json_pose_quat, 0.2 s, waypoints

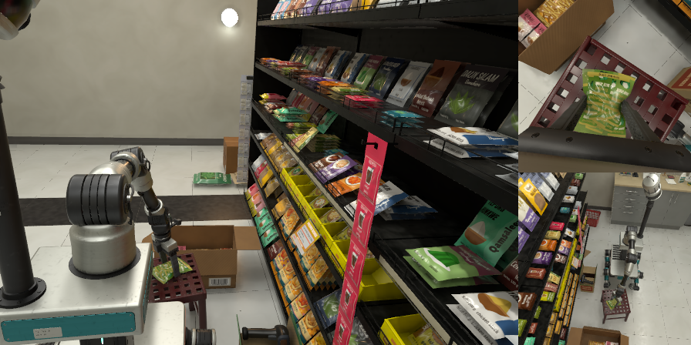R 597 -114 344, 10 -15 -98, -83 -56 0, 82. Camera -768 -196 1311, 92 -19 -35, -18 -98 6
{"arm": {"position": [0.597, -0.114, 0.344], "rotation": [0.042, 0.880, -0.466, 0.078], "gripper": 0.082}}

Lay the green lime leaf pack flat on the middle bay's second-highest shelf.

{"arm": {"gripper": 0.078}}
